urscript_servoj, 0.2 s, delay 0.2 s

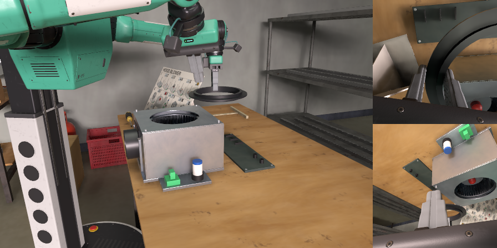R joints 88 70 -80 108 -67 75 126, 549 -303 344, 9 51 -86, -100 1 -10, 0. L joints 79 40 -80 109 82 -95 -101, 549 158 233, 1 0 -100, 19 -98 0, 26. Torso joints 711. Base. Camera 637 -953 439, -17 94 -30, 98 17 -3
servoj([1.5444, 1.2184, -1.3970, 1.8846, -1.1692, 1.3087, 2.1975]) # right
rq_move(255) # right
servoj([1.3770, 0.6998, -1.4017, 1.8975, 1.4330, -1.6538, -1.7705]) # left
rq_move(195) # left
set_torso([0.711])
set_base([0.000, 0.000, 0.0000])

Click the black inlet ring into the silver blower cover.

servoj([1.5545, 1.0986, -1.4409, 2.0524, -1.3354, 1.3729, 2.2819]) # right
rq_move(254) # right
servoj([1.4177, 0.6174, -1.3644, 2.0755, 1.5112, -1.7245, -1.6223]) # left
rq_move(255) # left
set_base([0.000, 0.000, 0.0002])
